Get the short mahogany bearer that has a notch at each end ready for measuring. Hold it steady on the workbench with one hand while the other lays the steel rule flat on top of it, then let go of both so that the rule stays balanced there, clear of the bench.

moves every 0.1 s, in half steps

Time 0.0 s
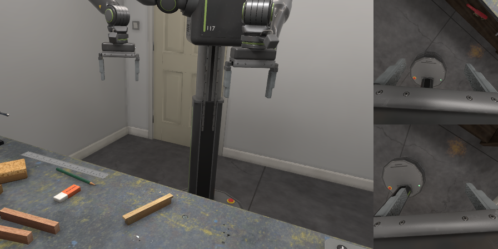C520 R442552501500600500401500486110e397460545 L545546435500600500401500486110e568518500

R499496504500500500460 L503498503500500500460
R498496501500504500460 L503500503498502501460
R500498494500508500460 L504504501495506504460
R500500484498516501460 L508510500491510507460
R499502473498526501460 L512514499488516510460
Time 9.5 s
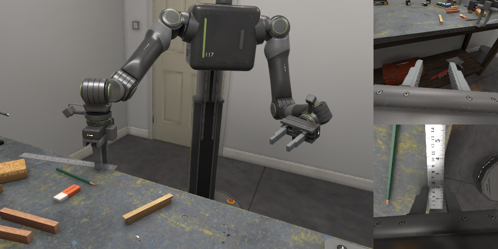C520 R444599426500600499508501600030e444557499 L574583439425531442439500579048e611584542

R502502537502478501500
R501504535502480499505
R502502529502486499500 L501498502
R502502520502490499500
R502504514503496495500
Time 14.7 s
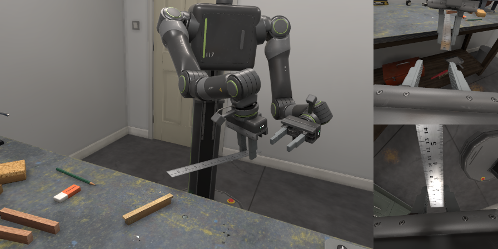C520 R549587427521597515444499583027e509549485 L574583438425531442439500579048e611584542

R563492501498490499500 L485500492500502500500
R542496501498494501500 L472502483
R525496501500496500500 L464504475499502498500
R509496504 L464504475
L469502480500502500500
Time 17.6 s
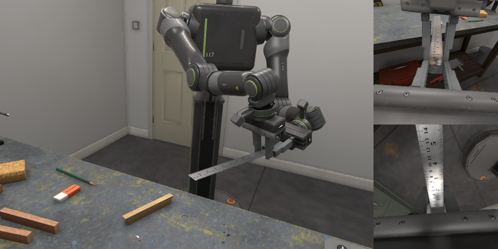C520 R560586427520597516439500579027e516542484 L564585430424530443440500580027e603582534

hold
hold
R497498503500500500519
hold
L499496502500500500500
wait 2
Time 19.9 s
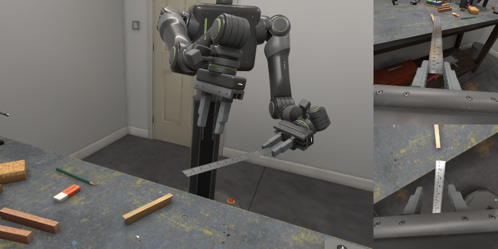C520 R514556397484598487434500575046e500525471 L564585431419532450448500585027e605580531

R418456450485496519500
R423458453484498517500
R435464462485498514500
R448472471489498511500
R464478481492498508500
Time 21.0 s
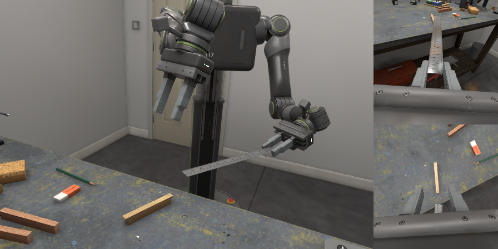C520 R492545383469591471432500573046e493515468 L564585431419532450448500585027e605580531

R502498508
R503498510
hold
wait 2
R500500506
R500504506e504496499 Le502502493
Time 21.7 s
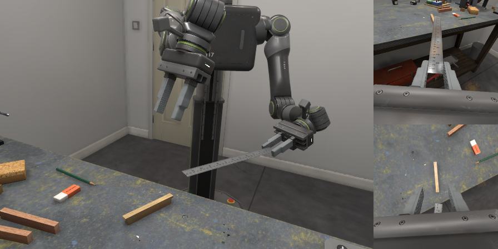C520 R492545383469591471432500573046e493516468 L564585431419532450448500585027e605580531

R500510506e504500499 Le504508491
R499514504e504504499 L501496502e504512491
R499516504e504508499 Le506514490
R500520506e504514499 Le505518488
R500526506e504518499 Le505522488
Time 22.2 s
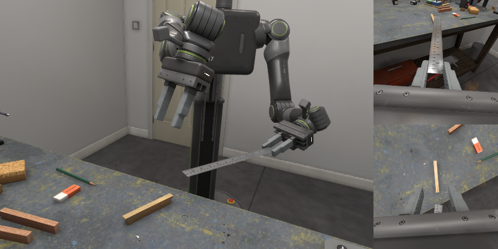C520 R492550383469591471432500573046e493521468 L564585431419532450448500585027e606584530

R500530506e504520499 Le505524488
R499532504e504524499 Le506526486
R499534504e504526499 Le506528484
R500538506e504530499 Le508530483
R500540506e504532499 Le508530483
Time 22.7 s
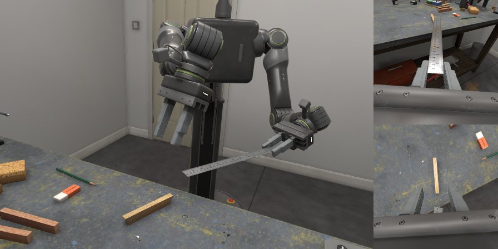C520 R492560383469591471432500573046e493531468 L564585431419532450448500585027e607593527

R500540506e504532499 Le507530481
R499540504e504532499 Le507530481
R499542504e504532499 Le507530481
R499540504e504532499 L499496502499500502500e507528481
R500540506e504532499 Le509526481
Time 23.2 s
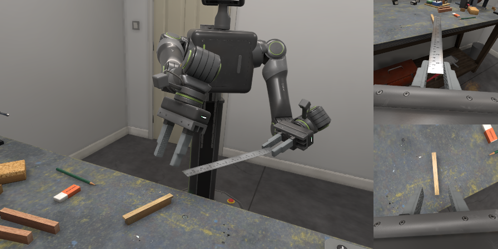C520 R492572383469591471432500573046e493542468 L564585431419532450448500585027e609602523

R500538506e504532499 Le509524479
R500538506e504530499 Le509524479
R499534504e504528499 L501498502e509524479
R499532504e503526497 Le509522479
R499528504e504522499 Le507518481
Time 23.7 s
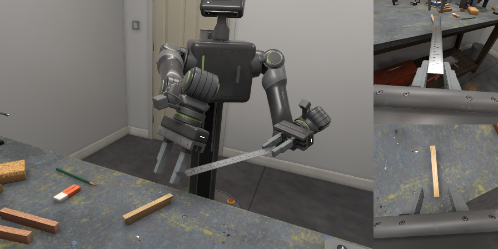C520 R492582383469591471432500573046e493553468 L564585431419532450448500585027e611609519

R500524506e504516499 Le506514484
R500520506e504512499 Le504512486
R500516506e504508499 Le503508489
R499512504e504504501
R499508504
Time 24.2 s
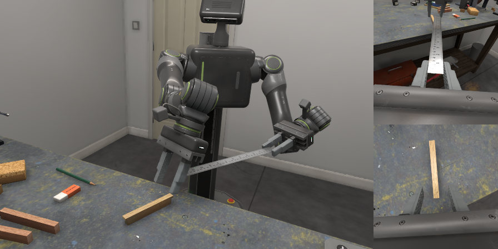C520 R492588383469591471432500573046e493559468 L564585431419531450448500585027e612613516

hold
hold
hold
L511500509
L524500518
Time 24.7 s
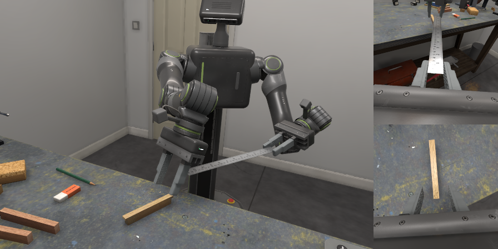C520 R492589383469591471432500573046e493559468 L565585432419531450448500585027e613613516

L539500527
L545500529
L536498525
L523498516
L509498510
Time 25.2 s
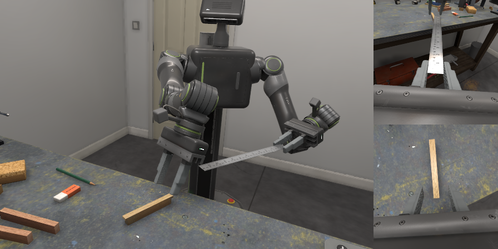C520 R493588383469591471432500573046e493559468 L574585437419531450448500585027e623614521

hold
L499498502
hold
R500500506
R499512504
R499524504
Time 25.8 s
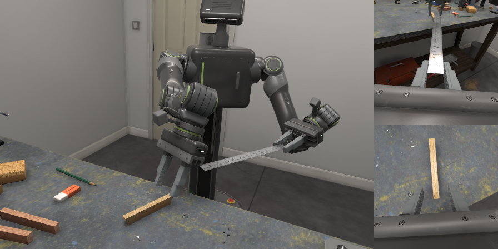C520 R492590383469591471432500573046e493560468 L574585438419531450448500585027e623614522

R501530504
R501530504
R499524504
R498514507
R500506506
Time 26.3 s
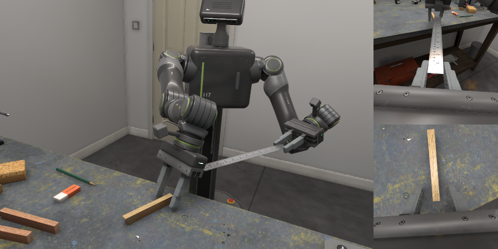C520 R493597383469591471432500573046e493564469 L574585438419531450448500585027e623614522

R499500504
hold
R497496505500500500465
hold
hold
hold
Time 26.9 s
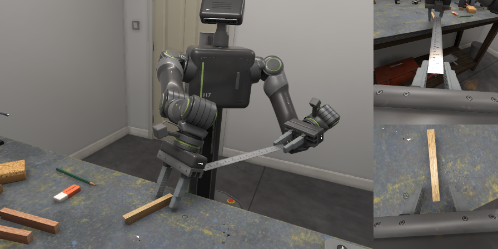C520 R493597383469591472432500573039e493563469 L574585438419531450448500585027e623614522

hold
hold
hold
hold
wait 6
R498498507499496498500
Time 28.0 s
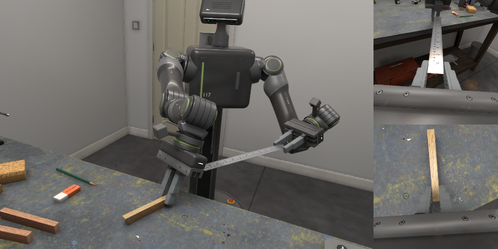C520 R493597383469591471432500573012e493563469 L574585438419531450448500585027e623614522

R498498509499494498500
R498498515500488500500
R499500519500482500500
R498500521500476500500
R498498523500474500500
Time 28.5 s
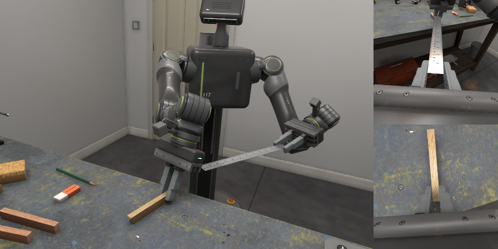C520 R492597387474591467421500561012e490573471 L574585438419531450448500585027e623614522

R499498525500472500500
R498498523500472500500
R500498521500476500500
R499500519500480500500
R499500513500486500500
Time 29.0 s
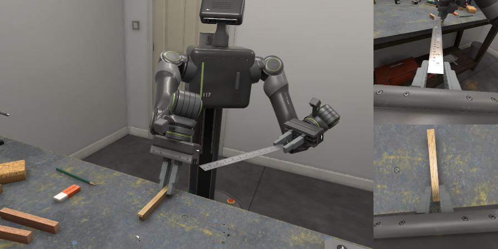C520 R492597392482591461409500542012e484582475 L574585438419531450448500585027e623614522

R500498508500492500500
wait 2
R499498504
hold
L498498501
L488498493
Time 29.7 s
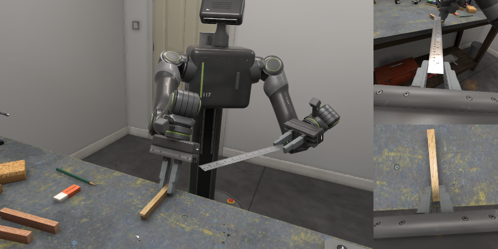C520 R492597392483591461408500540012e484583475 L574585437419531450448500585027e623614521

L475498484
L456498469497496503500
L437496453493492506500
L424496442490488509500
L418494438487486512500
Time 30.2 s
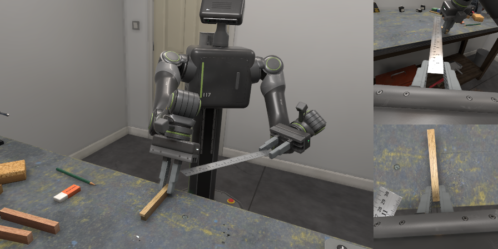C520 R492597392483591461408500540012e484583475 L558585425421524444442501582027e607614516

L416494436487486514500
L416494436491490511500
L416496438495496505500
L415498441498502501500
L415500443503506495500
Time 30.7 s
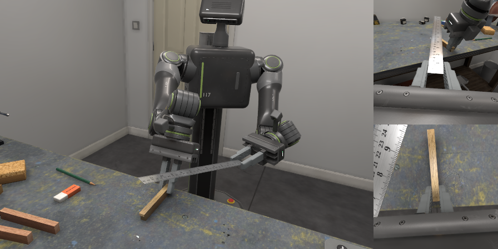C520 R492597392483591461408500540012e484583475 L535585407422517440439502579027e587606509

L420504445508510492500
L428506450510512491500
L436508456510510491500
L446512463506508492500
L457516473505504495500
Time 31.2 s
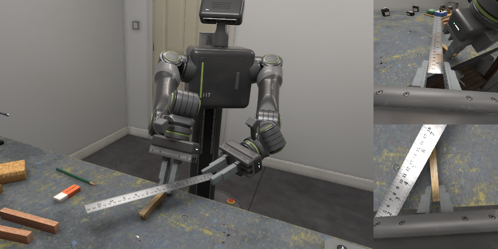C520 R492597392483591461408500540012e484583475 L516588394419529449447501585027e580584494

L474522482503502497500
L487524491
L498520499
R503500503 L501512504500500500500
L502502506
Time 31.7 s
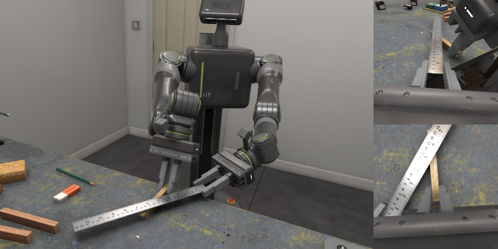C520 R492597392483591461408500540012e484583475 L512594391419530450448500585027e577574490

hold
R501500502
hold
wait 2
L503500510
R501502502 L501502512500498500500
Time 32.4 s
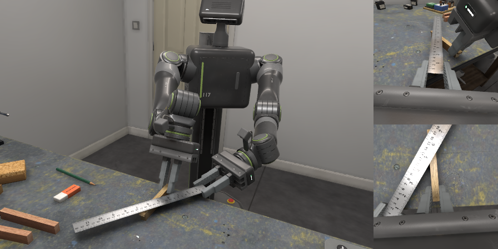C520 R492597392483591461408500540012e484583475 L512595391419531450448500585027e577573490

L502502514
L501500512500500500521
hold
hold
hold
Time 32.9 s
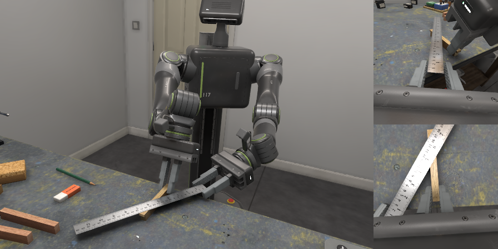C520 R492597392483591461408500540012e484583475 L512595392419531450447500585033e577576491

hold
hold
hold
hold
hold
